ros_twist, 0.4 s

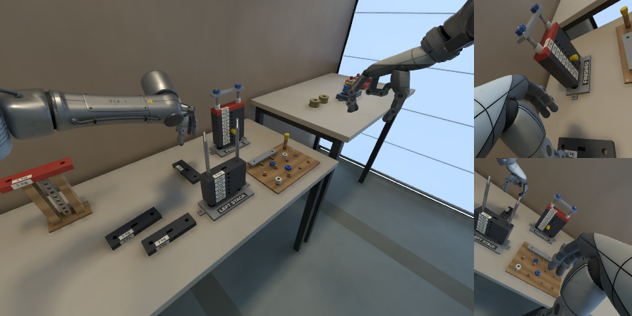R 535 -420 372, 0 0 -100, 91 42 0, 62, tips 12 12 134, 26 90 135, 7 90 136, -11 43 71. L 809 37 198, 5 8 -100, -91 40 -1, 61, tips 12 -12 134, 26 -90 136, 7 -90 136, -11 -43 71. Base. Head -11 36. Camera 141 -19 571, 79 -15 -59, -19 -98 0

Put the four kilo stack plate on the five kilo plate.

right_twist: {linear: {x: 0.000, y: 0.000, z: 0.000}, angular: {x: 0.00, y: 0.00, z: 0.00}}
right_gripper: {position: 0.061}
right_thumb: {thumb_x: 0.000, thumb_y: 0.000, thumb_z: 0.000}
right_index: {index_x: 0.000, index_y: 0.000, index_z: 0.000}
right_middle: {middle_x: 0.000, middle_y: 0.000, middle_z: 0.000}
right_ring: {ring_x: 0.000, ring_y: 0.000, ring_z: 0.000}
left_twist: {linear: {x: 0.053, y: 0.044, z: -0.120}, angular: {x: 0.02, y: 0.02, z: -0.70}}
left_gripper: {position: 0.062}
left_thumb: {thumb_x: 0.000, thumb_y: 0.000, thumb_z: 0.000}
left_index: {index_x: 0.000, index_y: 0.000, index_z: 0.000}
left_middle: {middle_x: 0.000, middle_y: 0.000, middle_z: 0.000}
left_ring: {ring_x: 0.000, ring_y: 0.000, ring_z: 0.000}
cmd_vel: {linear: {x: 0.000, y: 0.000}, angular: {z: 0.000}}
head: {pan: 0.00, tilt: 0.00}
